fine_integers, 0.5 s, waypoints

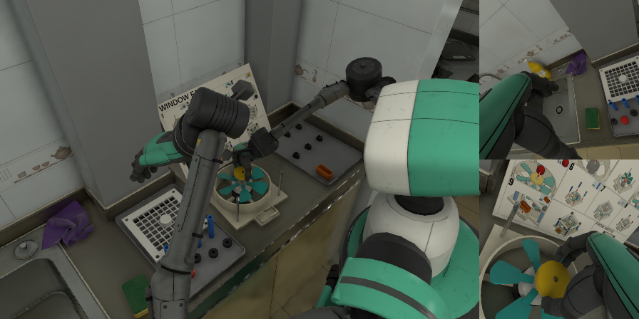R 505 -218 892, -1 1 -100, 80 -60 -1, 50, tips 15 13 124, 24 78 125, 6 78 125, -10 43 55, -22 42 51. L 425 173 1246, 0 0 -100, -100 0 0, 96, tips 15 12 123, 21 -106 124, 4 -106 125, -13 -107 122, -28 -104 102. Base. Camera 110 507 1719, 36 -63 -69, -87 -49 1
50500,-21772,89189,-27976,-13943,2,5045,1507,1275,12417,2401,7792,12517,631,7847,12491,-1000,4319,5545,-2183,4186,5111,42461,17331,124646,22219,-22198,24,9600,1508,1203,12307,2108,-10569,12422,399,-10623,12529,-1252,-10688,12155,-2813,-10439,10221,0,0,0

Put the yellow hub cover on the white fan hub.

50582,-21875,88653,-28099,-14027,-121,3545,1615,2788,12217,2308,6998,12417,626,7079,12314,-1014,4350,5518,-2145,4182,5116,42364,17218,124699,22219,-22201,25,9600,1508,1203,12308,2108,-10569,12422,399,-10623,12529,-1252,-10688,12155,-2813,-10439,10221,-2,0,3
